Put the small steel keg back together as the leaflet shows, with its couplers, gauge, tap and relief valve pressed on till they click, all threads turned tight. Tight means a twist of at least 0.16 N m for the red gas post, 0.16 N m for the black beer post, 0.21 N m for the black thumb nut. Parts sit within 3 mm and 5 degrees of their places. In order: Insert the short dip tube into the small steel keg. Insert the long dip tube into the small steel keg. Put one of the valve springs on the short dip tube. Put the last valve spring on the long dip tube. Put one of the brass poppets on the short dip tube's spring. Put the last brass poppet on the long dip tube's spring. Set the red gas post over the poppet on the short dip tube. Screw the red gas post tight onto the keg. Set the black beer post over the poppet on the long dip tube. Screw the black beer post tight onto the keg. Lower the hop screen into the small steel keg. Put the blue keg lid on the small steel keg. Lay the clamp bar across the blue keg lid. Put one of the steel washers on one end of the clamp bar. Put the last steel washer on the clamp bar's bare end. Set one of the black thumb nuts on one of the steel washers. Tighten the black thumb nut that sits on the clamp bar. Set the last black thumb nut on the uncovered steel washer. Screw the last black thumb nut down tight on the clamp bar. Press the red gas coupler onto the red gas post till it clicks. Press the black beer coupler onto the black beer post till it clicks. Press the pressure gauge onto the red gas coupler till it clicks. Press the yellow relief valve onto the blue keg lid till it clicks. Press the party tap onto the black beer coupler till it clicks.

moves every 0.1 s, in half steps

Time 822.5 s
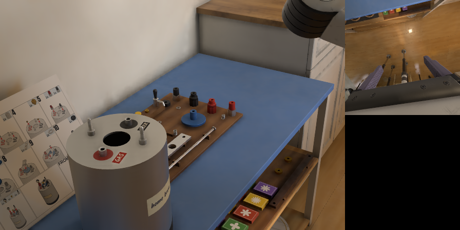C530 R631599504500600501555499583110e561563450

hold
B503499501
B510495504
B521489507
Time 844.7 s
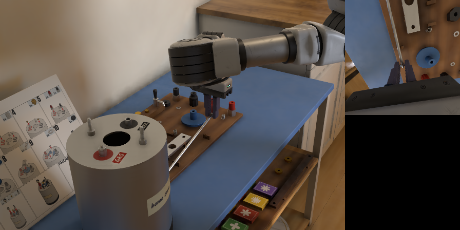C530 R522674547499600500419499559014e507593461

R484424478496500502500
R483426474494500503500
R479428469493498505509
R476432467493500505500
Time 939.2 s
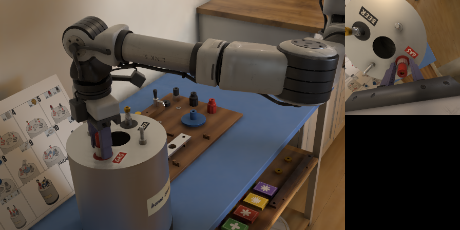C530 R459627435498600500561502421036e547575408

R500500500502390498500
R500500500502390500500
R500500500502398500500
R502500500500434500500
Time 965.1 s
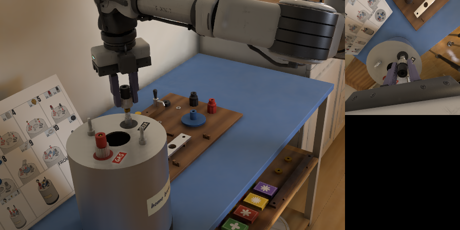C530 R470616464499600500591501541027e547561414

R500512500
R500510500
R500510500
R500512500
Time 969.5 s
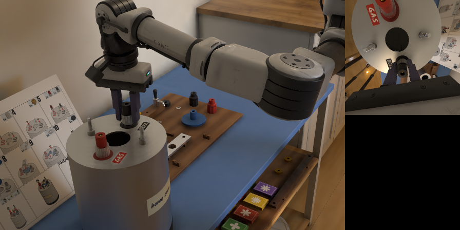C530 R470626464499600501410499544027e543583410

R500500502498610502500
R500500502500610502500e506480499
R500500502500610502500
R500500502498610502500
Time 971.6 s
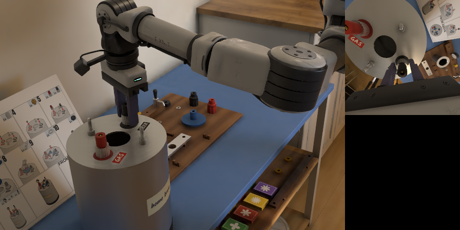C530 R470626464499600500434499575036e544579410

R500500500502390500500
R500500500502390500500
R500500500500390500500e502490500
R500500500500390500500
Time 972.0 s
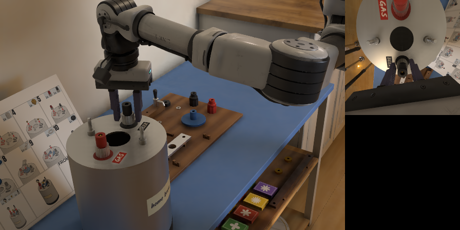C530 R470626464498600500400498506036e544576410

R500500500502390500500
R500500500502390500500
R500500500502390500500
R500500500502392500500
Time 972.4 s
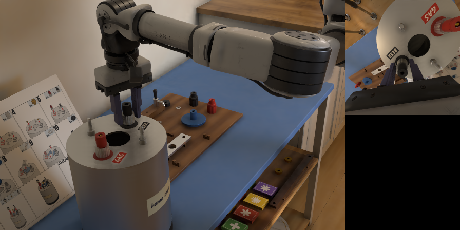C530 R470626464498600500426499433036e545573411

R500500500502392500500
R500498500500390500500
R500498500500390500500
R500500500502390500500
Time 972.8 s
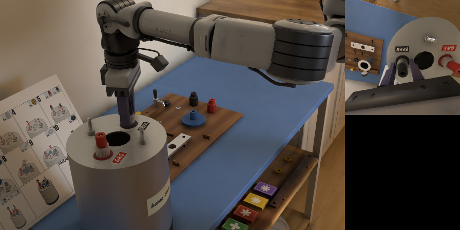C530 R470626464498600500494500400036e546568412

R500500500502390500500
R500500500502390500500e504480504
R500500500502390500500
R500500500500390500500
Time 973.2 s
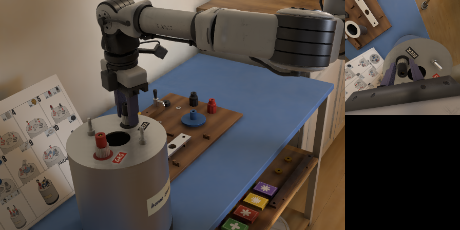C530 R470626464498600501567502426036e546564412

R500500500500390500500e501482506
R500500500502392500500e498508498
R500500500502392500500
R500500500502414500500
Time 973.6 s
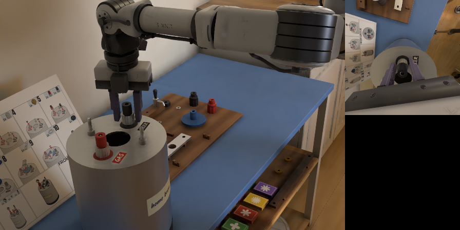C530 R470626464498600500600502493036e547563413

R500500500500454500500
hold
R500500500
hold
R500500500500502500464
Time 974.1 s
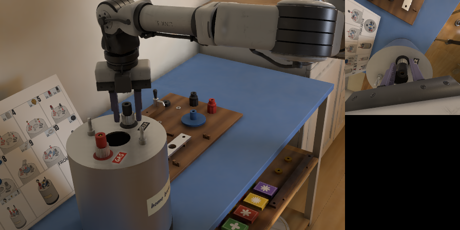C530 R470626464498600500600502504036e547561413

R500500500
R500500500500500500500
hold
hold
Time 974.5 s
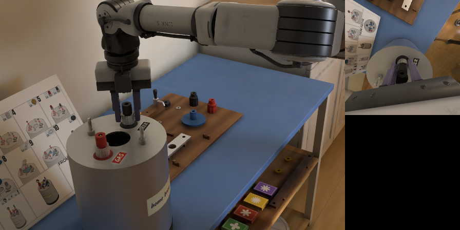C530 R470626464498600500600502504026e547561413

hold
hold
hold
R500500500500524500500e498514496
R500500500500564500500
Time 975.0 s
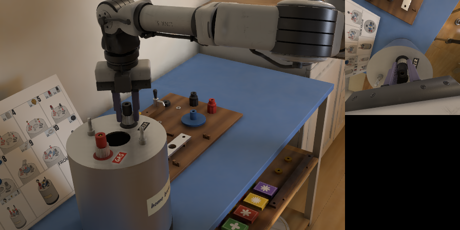C530 R470626464498600500600502498025e547562413

R500500500498596500500
R500500500498608500500
R500500500498610500500
R500500500498610500500
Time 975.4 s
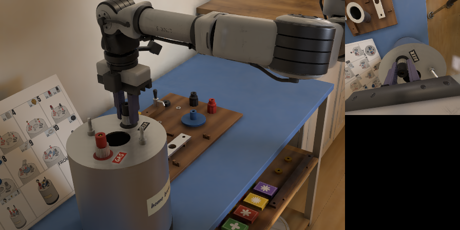C530 R470626464498600501574502432025e546567412

R500500500498610502500
R500500500498610502500
R500500500498610502500
R500500500498608502500
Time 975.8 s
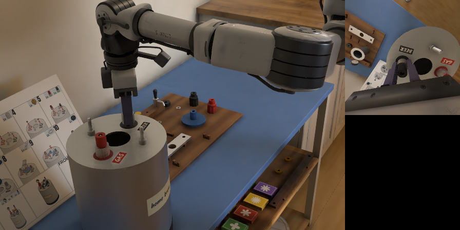C530 R470626464499600501504501400025e545571411

R500500500498608502500
R500500500498610502500
R500500500498610502500
R500500502498610502500
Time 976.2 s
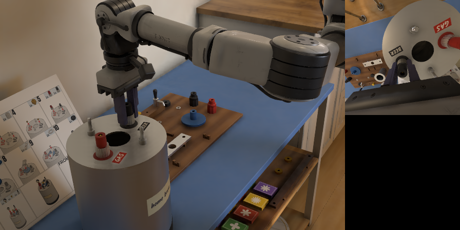C530 R470626464499600501433500426025e544575411

R500500502498610504500
R500500502498610504500
R500500500498610504500
R500500500498610502500
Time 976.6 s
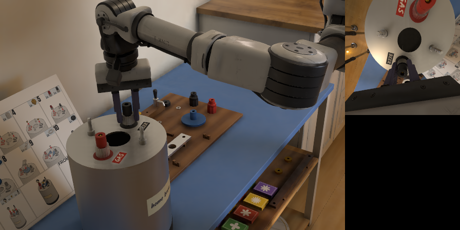C530 R470626464499600501400499495025e544578410

R500500502498610502500
R500500502498610504500
R500500502498610504500
R500500502498608502500
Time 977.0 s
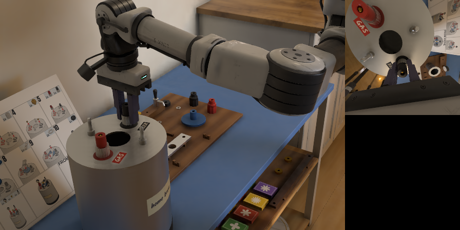C530 R470626464499600500426499567025e543581410

R500500502500608502500
R500500502500610502500
R500500502498610502500
R500500502498610502500
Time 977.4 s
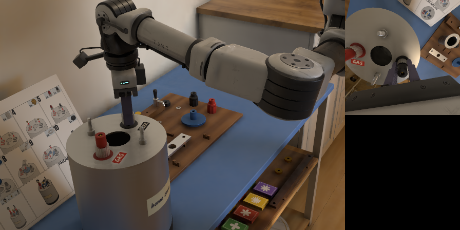C530 R470626464499600500494500600025e543583410

R500500502500586502500
R500500500500546502500
hold
hold
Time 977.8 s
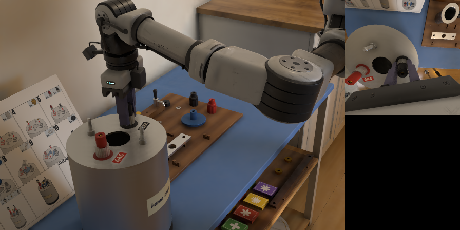C530 R470626464499600501534500594025e543584410

hold
R500500502500498502511
hold
R500500502500500502500
hold
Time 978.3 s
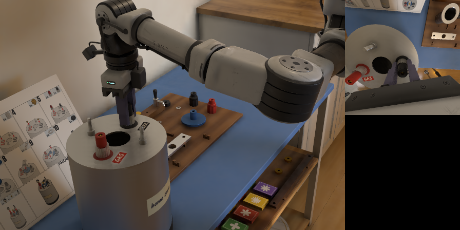C530 R470626464499600501533500594025e543584410

hold
hold
R500500498500476502500
R500500498500434500500e500500500
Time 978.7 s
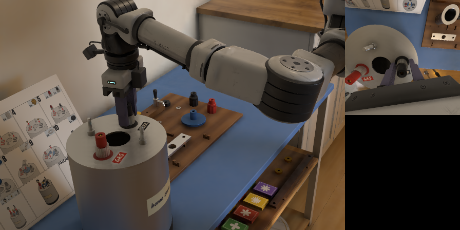C530 R470626464498600500528500596036e543583410

R500500498500404500500
R500500500502392500500
R500500500502390500500
R500500500502390500500
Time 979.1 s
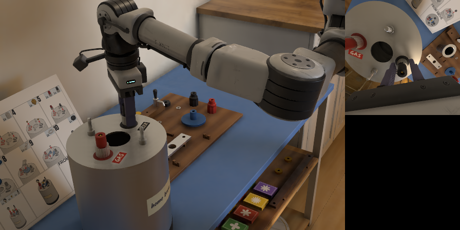C530 R470626464498600500457499590036e543582410

R500500500502390500500
R500500500502390500500
R500500500502390500500
R500500500502390500500e502490500
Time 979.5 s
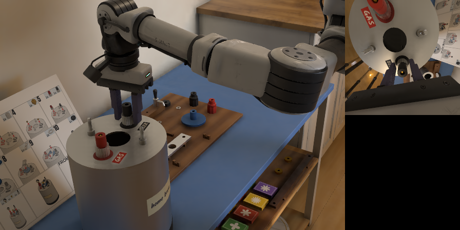C530 R470626464498600500406498533036e544579410

R500500500502390500500
R500500500502390500500
R500500500502392500500
R500500500502392500500
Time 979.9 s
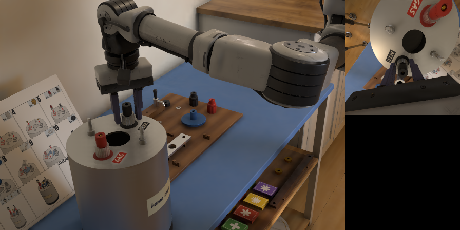C530 R470626464498600500410498457036e544577410

R500500500502390498500
R500500500502390498500e500490502
R500500500500390500500
R500500500500390500500
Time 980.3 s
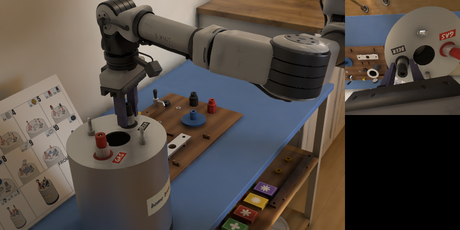C530 R470626464498600500467500406036e545574411

R500500500502390500500
R500500500502390500500
R500500500500390500500
R500500500500392500500
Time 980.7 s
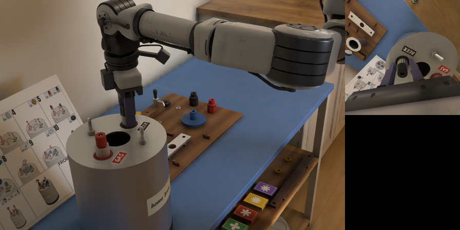C530 R470626464498600500544501410036e545569411

R500500500502392500500
R500498500502390500500e504486502
R500498500502390500500
R500500500502390500500
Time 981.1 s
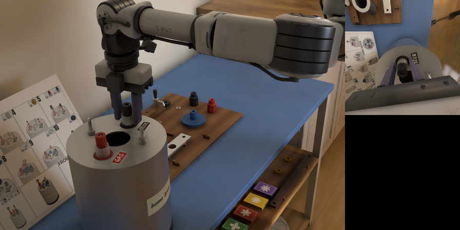C530 R470626464498600501594502467036e546566412

R500500500500390500500
R500500500500390500500
R500500500502414500500
R500500500502456500500
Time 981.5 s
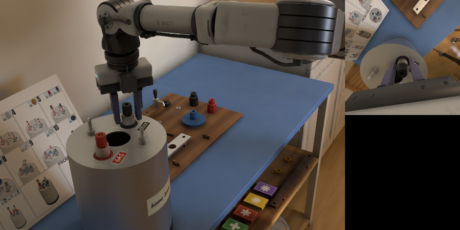C530 R470626464498600500592502538036e547560414

hold
hold
R500500500500500500464
hold
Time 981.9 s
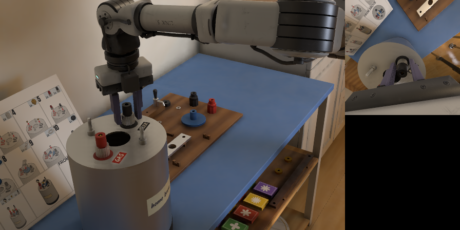C530 R470626464498600500590502544036e547560414

hold
hold
hold
hold
R500500500500508500500
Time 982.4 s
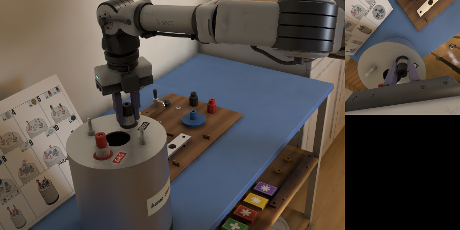C530 R470626464498600500590502543025e547560414

R500500500498544500500
R500500500498584500500
R500500500498604500500
R500500500498608500500
